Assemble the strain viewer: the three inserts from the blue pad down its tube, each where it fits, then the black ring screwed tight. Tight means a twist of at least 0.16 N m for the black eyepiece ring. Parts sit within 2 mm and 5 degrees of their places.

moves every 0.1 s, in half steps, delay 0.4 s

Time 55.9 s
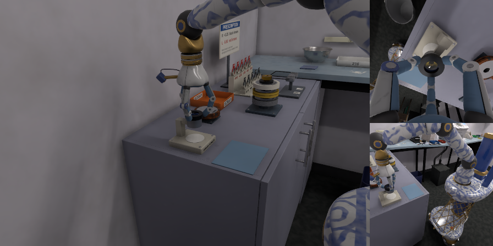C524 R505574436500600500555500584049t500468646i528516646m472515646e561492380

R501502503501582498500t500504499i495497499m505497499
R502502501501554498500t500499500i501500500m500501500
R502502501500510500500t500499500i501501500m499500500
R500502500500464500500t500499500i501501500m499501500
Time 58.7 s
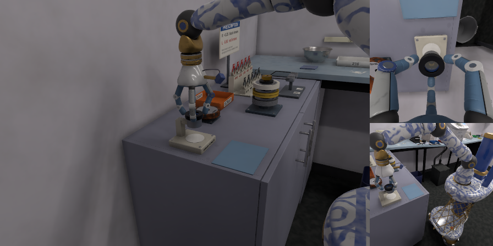C524 R505574436500600500414500448059t500462647i532518646m467519646e571496391

R500500500499394502500
R500500500500398500500t500503500i498499500m502499500
R500500500500414500500t500505500i496498500m504498500
R499498502499438502500t500505500m504498500
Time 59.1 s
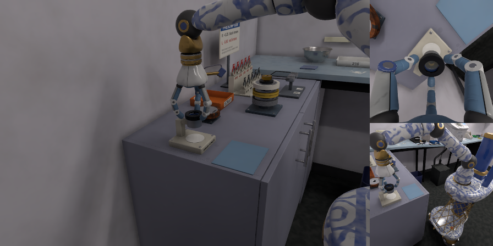C524 R505574436500600500477500403059t500462647i532518646m467519646e574498395

R500500500500468500500t500505500i496498500m504498500
Rt500501500i500499500m501500500
Rt500506498i492495498m508496498
Rt500513495i484490494m516491494
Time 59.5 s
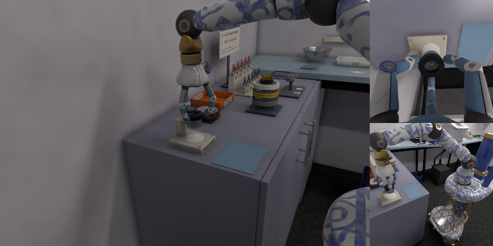C524 R506574436500600500548500413055t500465647i531518646m469518646e576501397

R500500500500504500500t500517494i479487491m521488491
R500500500500522500500
R500500500500546500500m520489492
R500500500500574500500
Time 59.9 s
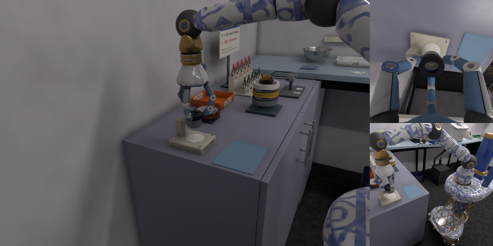C524 R506574436500600500560500420051t500467647i529517647m470517647e576502398

R500500500500594500500
R500500500500604500500e495488490
R500500500501606498500
R500500500501608498500
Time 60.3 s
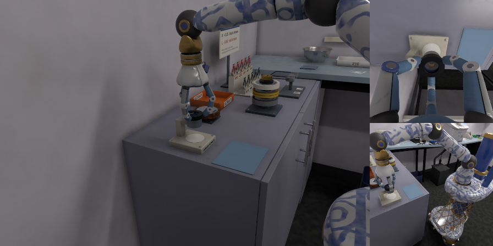C524 R505574436500600500546500411049t500469646i528517646m472516646e576501397

R500500500500608500500
R500500500500608500500
R500500500500606500500
R500500500498606499500e490494489
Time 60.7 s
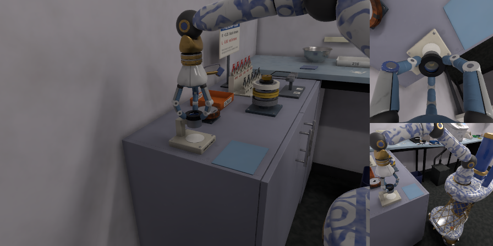C524 R506574436500600500474500404049t500469646i529517646m472516646e574498395

R500500500498606499500
R500502500501606498500
R498502499501608498500m518489492
R500502500500606500500
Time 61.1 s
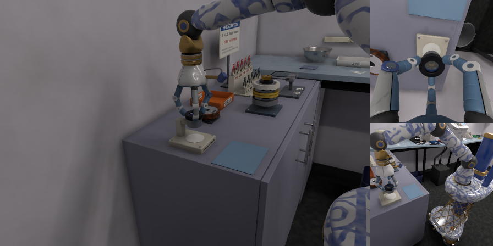C524 R506574436500600500412500452049t500468646i529516646m473516646e571495391

R500502500500606500500
R500500500499606497500e487500490
R500502500499606497500
R500502500501608498500m517489493
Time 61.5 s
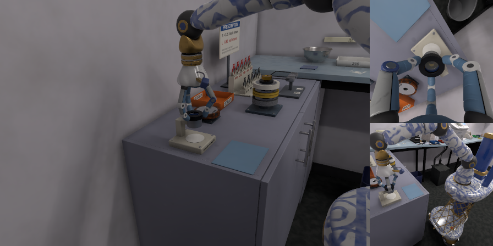C524 R506574436500600500404500529049t500468646i529516646m473516646e569494388

R500502500501608498500
R499502502500608500500
R499502502500606500500
R500502500501606498500
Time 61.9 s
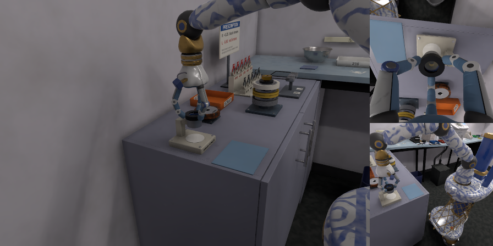C524 R506574436500600500454501589049t500468646i529516646m473516646e566493385

R500502500499606497500
R502502501499606497500e489502491
R502502501501606498500
R502502501501608498500
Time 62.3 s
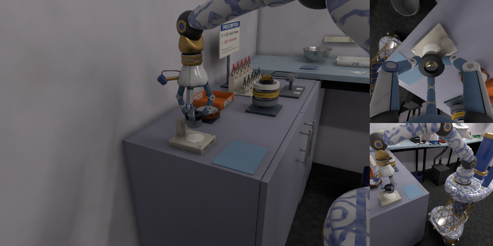C524 R505574436500600500531500595049t500468646i528516646m472515646e563492381

R502502501501604498500t500513496i485491495m514492495
R502502501499586497500t500504499i495497499m505497499
R502502501498558499500t500499500i501500500m499500500
R502502501500510500500t500499500m499500500
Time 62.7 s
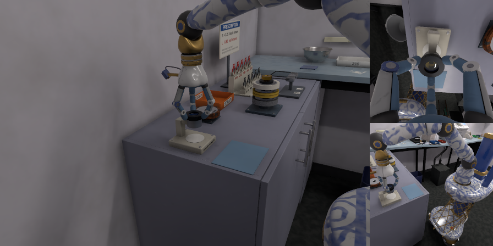C524 R505574436500600500590500544049t500468646i528516646m472515646e560492379

R500502500500464500500t500499500i501501500m499501500
R500502500500426500500t500498500i502501500m499501500
R502500501500404500500t500497500i503501500m498502500
R500498500499394502500i502501500
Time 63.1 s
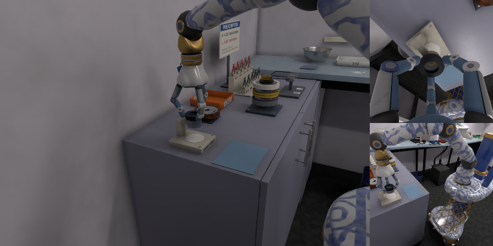C524 R505574436500600500599500483051t500466647i529517646m471516646e557492376

R500498500499394502500m499501500
R500500500501392503500e520498517
R500500500501392503500m500501500
R500498500499392502500i501501500
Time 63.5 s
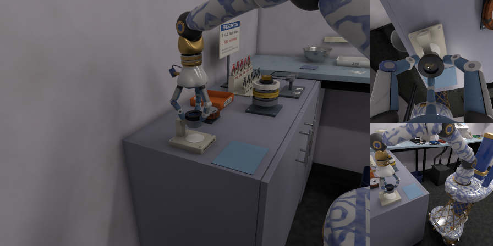C524 R506574436501600500595500530056t500464647i531518646m469517646e559492378

R500500500500392500500
R500500500500394500500
R500500500499394502500m499500500
R500500500499394502500
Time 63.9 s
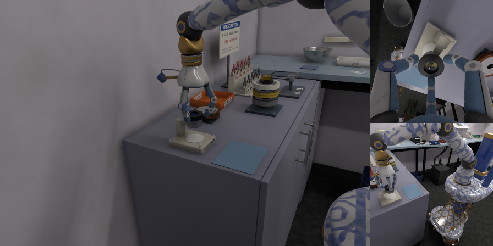C524 R505574436500600500545500589058t500463647i532518646m468518646e562492381

R500500500499392502500
R500498500500392500500e518508521
R500500500500394500500
R500500500499394502500
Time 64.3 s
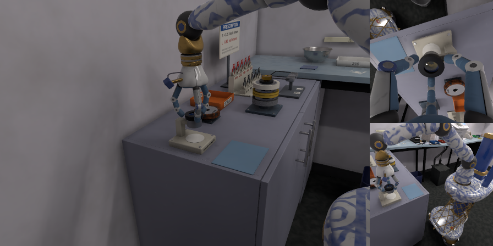C524 R505574436500600500468500595059t500463647i533519646m468519646e565493384

R501500498499392502500
R500498500500394500500
R500498500500392500500
R500500500499392502500
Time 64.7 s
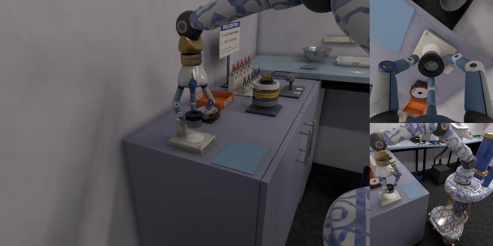C524 R505574436500600500409500542060t500463647i533519646m467519646e568494388

R502500501499392502500
R500500500500394500500
R498500499502394501500
R498498499499392502500e514514518
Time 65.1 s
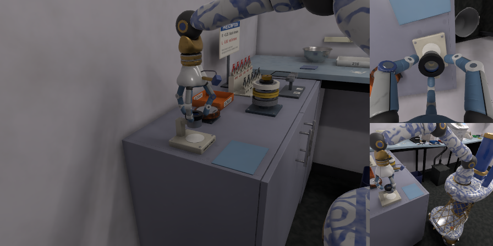C524 R505574436500600500407500464060t500463647i533519646m467519646e571496391

R500498500499392502500
R502500501499392502500
R501500498500398500500t500503500i498499500m502499500
R500500500502414501500t500505500i496498500m504498500
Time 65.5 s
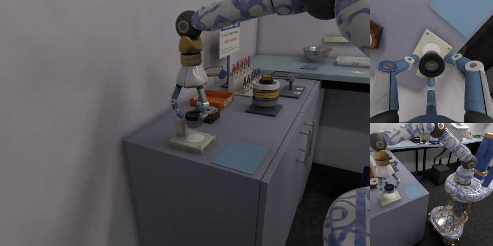C524 R505574436500600500461500408060t500463647i533519646m467519646e573498394

R500500500502438501500t500505500
R500500500500466500500t500505500i497498501m504498501
Rt500501500i501500501m504498501
Rt500506498i494496498m507496498
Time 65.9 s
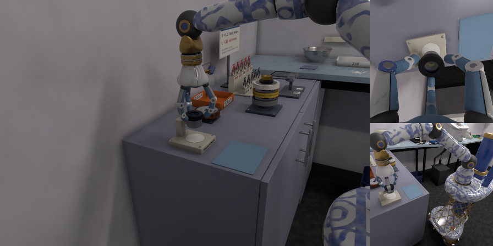C524 R506574436500600499538499408059t500463647i533519646m467518646e576501397

Rt500512496i485491494m515492494
R500500500500504500500t500517494i478488491m521489490
R500498500500522500500i480489492
R501498498500546500500
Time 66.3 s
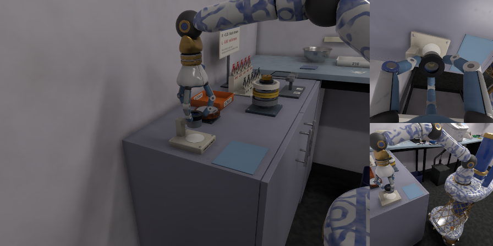C524 R505574436500600500564500423052t500467647i530518647m470517647e576501398

R501498498500572500500i479490492
R501498498500592500500m519489492e495492492
R501498498500600500500
R500500500500602500500
